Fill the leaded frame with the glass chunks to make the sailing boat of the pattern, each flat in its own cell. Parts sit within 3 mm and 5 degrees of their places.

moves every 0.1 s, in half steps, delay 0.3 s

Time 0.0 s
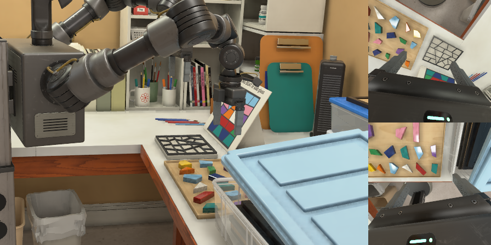C514 R533599639500600500545500411110e503518587 L495582745500600500455500589110e432508757

hold
R500496500 L500496500
R500488500e500490500 L500488500e500488500
R500478500e500476500 L500478500e500476500
R498466501e500464500 L498466501e500464503
R497456500e500458500 L498456501e500458500
R498446501e497452500 L500446500e499452496
R500444500e497450500 L500444500e498450494
R500450500e498452501 L499450498e499452498
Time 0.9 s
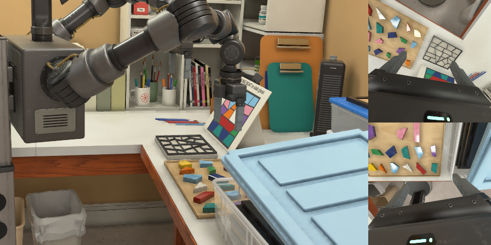C514 R533594639500600500545500411110e503512587 L495576745500600500455500589110e432501756

R500454500e500454500 L499454498e500454500
R500456500e500456500 L500456500e501456502
R500454500e500454500 L500454503e500456500
R500452500e500454500 L498454501e500454500
R500456500e500456500 L499456498e500456500
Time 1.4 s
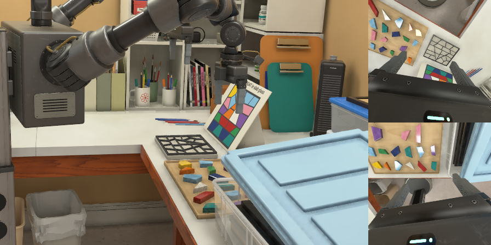C514 R533582639500600500545500411110e502502587 L495564745500600500455500589110e432492756

R500454500e500456500 L499454498e500456500
R499458498e500458500 L500458500e500458500
R500456500e500458500 L501458502e500458500
R500456500e500456500 L500456500e500456500
R498456501e500456500 L500456500e500454500
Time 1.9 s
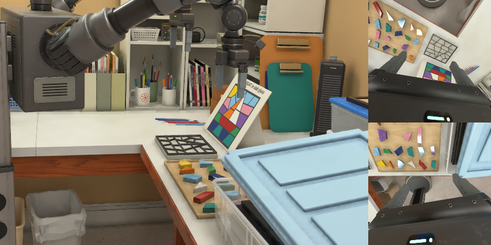C514 R533571639500600500545500411110e502491587 L495553745500600500455500589110e432481756

R498456501e500456500 L498456501e500454500
R500456500e500456500 L498456501e500456500
R500458500e500456500 L499458498e500458503
R500456500e500456500 L500456500e501458502
R500458500e502458499 L500458500e501458502
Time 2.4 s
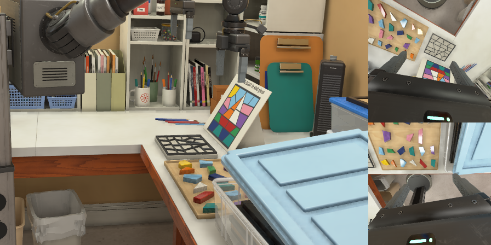C514 R533558639500600500545500411110e502477587 L495541745500600500455500589110e432467756

R500466500e504460499 L500466500e501460504
R497478500e504470499 L500478500e502470506
R498490501 L498490501
R500496500 L500496500
hold
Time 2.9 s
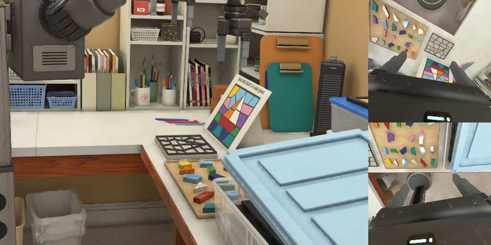C514 R533549639500600500545500411110e502469587 L495532745500600500455500589110e432459756

hold
hold
hold
B501500496
B502500488
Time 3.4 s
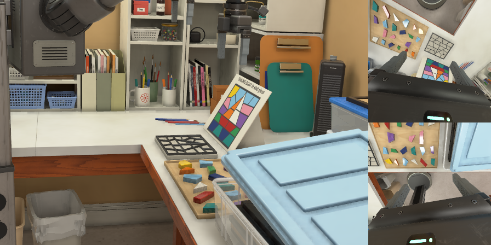C514 R533548639500600500545500411110e503467586 L495531745500600500455500589110e432457757

B504500478
B507500469
R501502494 B509500461
L505500496 B510500453
R500500497 B511499444
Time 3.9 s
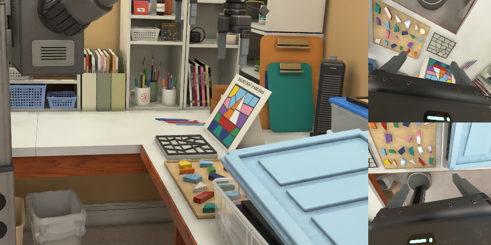C514 R533548634500600500541500409110e501467583 L500531741500600500459500591110e436457755

B513499438
L498498497 B514499433
R500500497 B515499428
R500500497 L500500497 B516499424
B517499420
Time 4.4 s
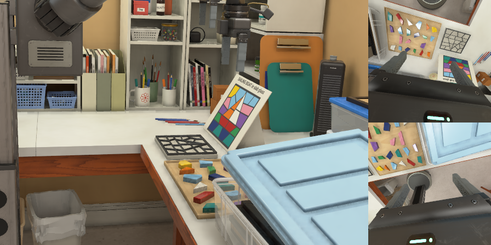C514 R531548605500600500523500403110e490467564 L519531717500600500477500597110e458457745

B518499417
B517499417
B517498417
L497498500 B517498417
B517498420
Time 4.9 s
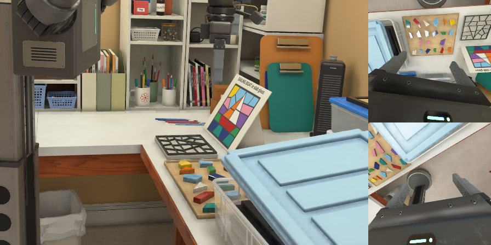C514 R518548567500600500494500400110e467467539 L539531677500600500506500600110e488457722

B516499424
B515499429
B514499433
B513499439
L498498504 B512499446
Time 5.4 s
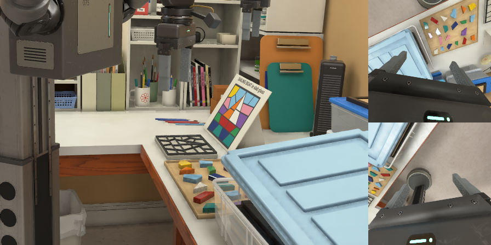C514 R490548530500600500462500407110e430467519 L545531628500600500538500593110e513457683

B510499453
B508499461
R502498503 B506499470
L501500504 B504500479
B502500489
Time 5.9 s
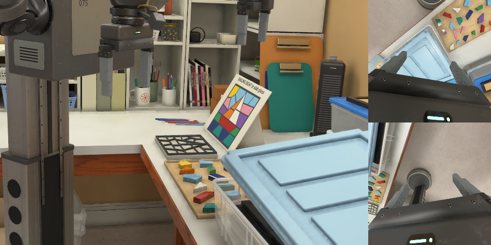C514 R470548514500600500446500416110e411467515 L542531600500600500554500584110e520457663

R504500505 L502500506
hold
hold
R498498501
hold
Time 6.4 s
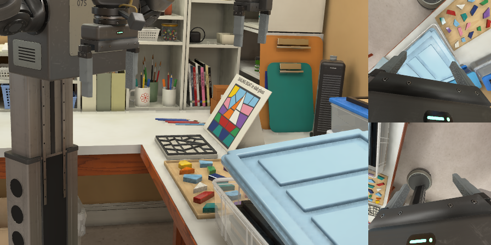C514 R464548511500600500442500419110e403467514 L540531593500600500558500581110e522457654

hold
hold
hold
hold
L499510511500500500460
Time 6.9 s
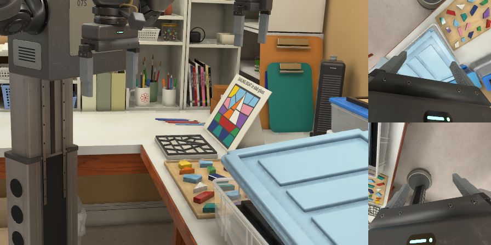C514 R464548511500600500442500419110e403467514 L540531593500600500558500581110e522457655

L498528527500502500460
L495564562500504500460
L494600598500504500460
L494630626500506500464e590556610
L493644642498506501500e584568612
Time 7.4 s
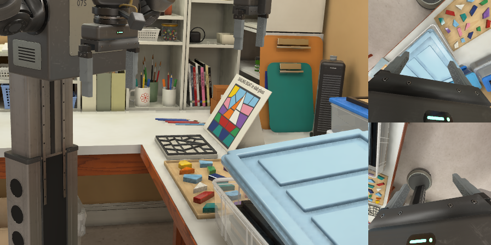C514 R464548511500600500442500419110e403467514 L540534597500600500559500581092e525458657

L488650645500506503500e574576609
L484648643501508502500
L484648643500508500500
L486648642500508500500
L489648643500506500500e537630608
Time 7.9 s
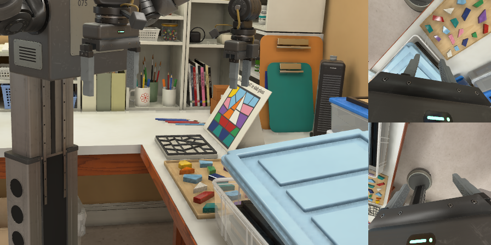C514 R465548511500600500442500419110e403467514 L538568629500600500563500578048e545472683

L490650644501506502500e524648623
L490648644500508500500e503648634
L487650644500508500500e481626636
L487648634500506500500e468602623
L489646617500506500500e459594605
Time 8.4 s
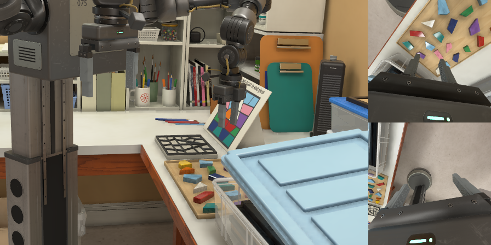C514 R464548511500600500442500419110e403467514 L535606664500600500568500574048e556502709

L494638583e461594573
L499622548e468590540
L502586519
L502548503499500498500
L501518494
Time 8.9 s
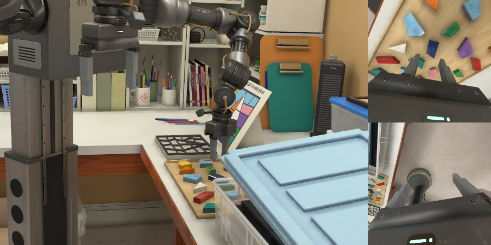C514 R464548511500600500442500419110e403467514 L533642692499600500571501570048e549530737

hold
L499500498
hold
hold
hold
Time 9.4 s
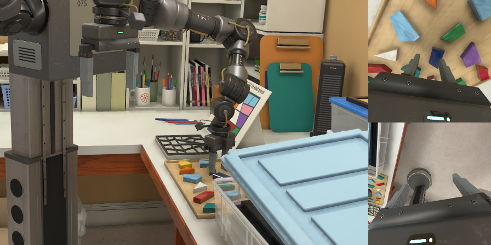C514 R464548511500600500442500419110e403467514 L533651694500600500571500570048e547539738

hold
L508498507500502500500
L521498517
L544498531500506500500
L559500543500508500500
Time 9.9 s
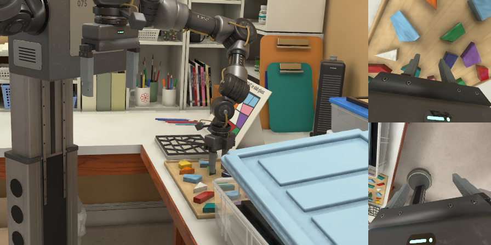C514 R464548511500600500442500419110e403467514 L533651694500600500571500570048e547539738

L552500538500508500500
L534500524
L517498509
L507498502
hold
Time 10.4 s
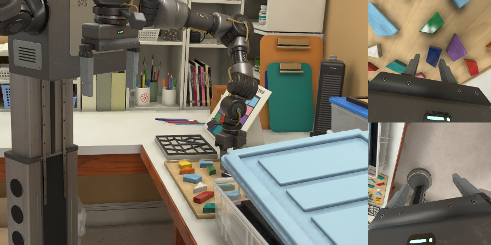C514 R464548511500600500442500419110e403467514 L544651702499600500575500566048e545536744

hold
hold
L498516501
L498530501
L500534500
L501526502
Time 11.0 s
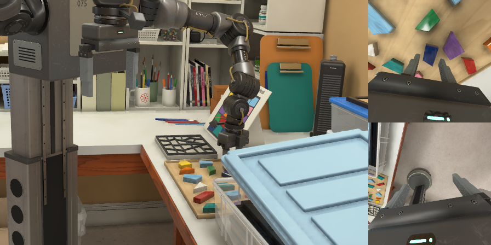C514 R464548511500600500442500419110e403467514 L545651702500600500575500566048e544536744

L501516502
L498508501500500500460
L500502500500500500460
L500500500500500500460
L500500500500500500466
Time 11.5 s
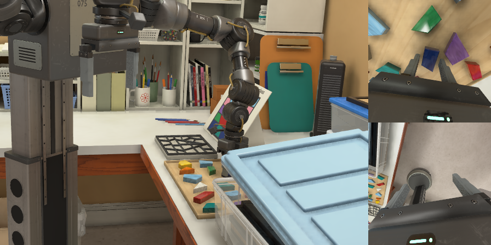C514 R464548511500600500442500419110e403467514 L545658703500600500575500566048e545539742

L500498500
L500490500e503488500
L500478500
L500454500
L496438505
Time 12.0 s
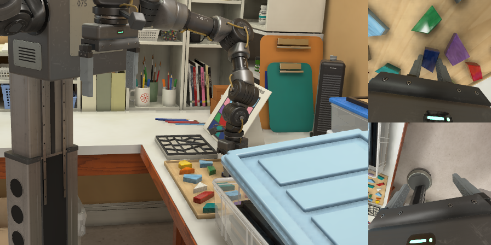C514 R464548511500600500442500419110e403467514 L545658703499600500575500566033e545539742

L484444525500502500500
L467464548500506500500
L449484577500512500500
L436496600500514500500
L425500616500516500500
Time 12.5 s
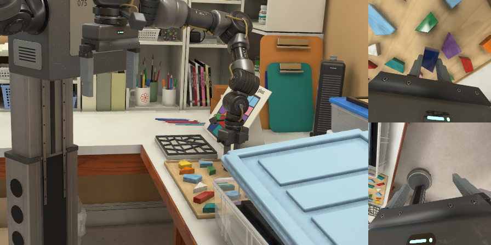C514 R464548511500600500442500419110e403467514 L543646706500600500576500565033e541531751

L422498618500516500500
L422498618500516500500
L424498617500516500500
L424500617500516500500
Re500500500 L425500616500516500500e451454535
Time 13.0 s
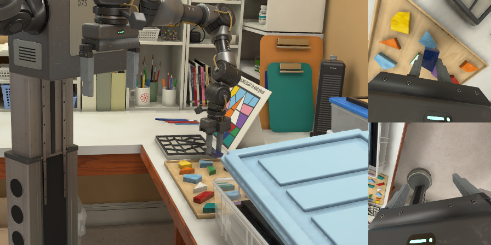C514 R464548511500600500442500419110e403467514 L529645728500600500583500556033e527527768

L424500617500516500500e467458520
Re500500500 L425498616500516500500e488466507
Re500500500 L428498616500516500500e503482498
L425498616500516500500e513500490
L424500617500518500500e515524493
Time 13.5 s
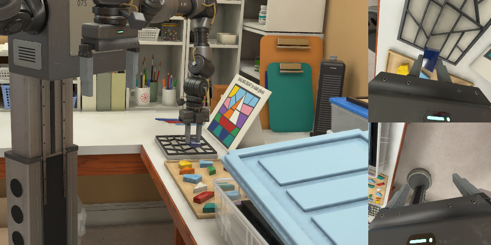C514 R464548511500600500442500419110e403467514 L509645758499600500590500544033e513516780

L427500615500516500500e511544494
L431504607500516500500
L436506594500514500500
L456510567
L474512538502504499500e485540504
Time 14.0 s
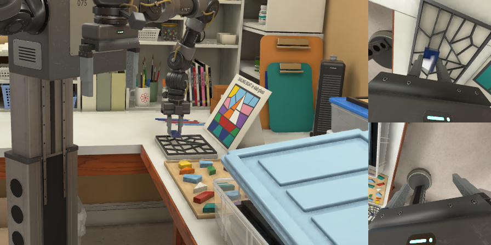C514 R464548511500600500442500419110e403467514 L489645790499600500595501530033e515521778

L489510516e488520504
L495506504e492508503
L502502499e498504501
Le498500501
hold
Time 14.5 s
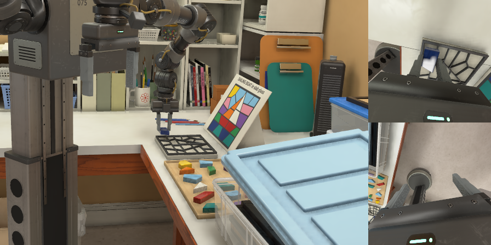C514 R464548511500600500442500419110e403467514 L481648802500600500597500524033e513530779

hold
hold
hold
L499512498
L496524498499500498500
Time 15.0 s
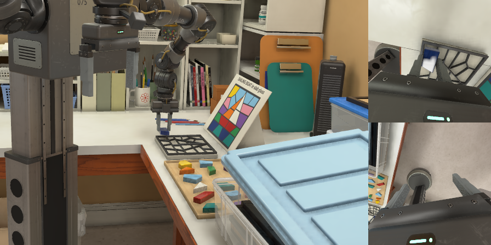C514 R464548511500600500442500419110e403467514 L481648802500600500597500524033e512530779

L496528498
L498522501
L500516500
L500510500
L499506498
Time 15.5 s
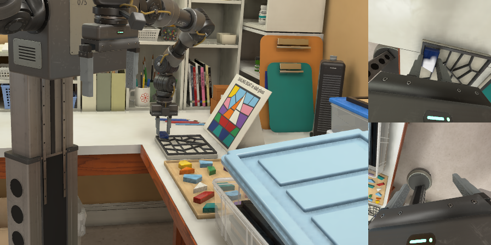C514 R464548511500600500442500419110e403467514 L481652802500600499597500524033e511534779

L499504498498500501510
L500500500498500501507
hold
hold
hold
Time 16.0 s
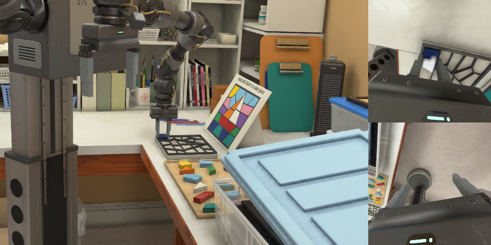C514 R464548511500600500442500419110e403467514 L480655802500600499597500524033e511536778

hold
L500490500
L500478497
L503466490500504500500
L510462477500508500508
L524474446500518500500
L540488414500528500500
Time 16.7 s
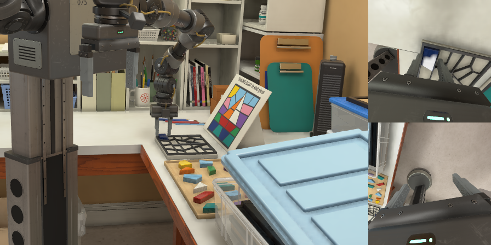C514 R464548511500600500442500419110e403467514 L481652801500600499597500524040e512532779

L550498388500536500500
L554500380500540500500
L555500374500542500500
L556500373500544500500
L558500372500544500500
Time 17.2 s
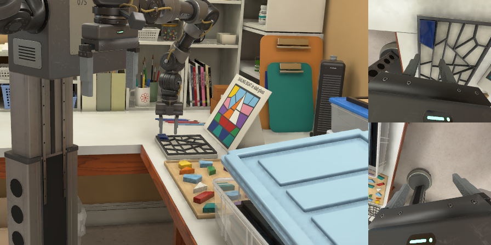C514 R464548511500600500442500419110e403467514 L488647786500600499600500506048e515522778

L558500375500542500500
L556500373500542500500
L555500372500542500500
L555500374500542500500
L555500374500542500500
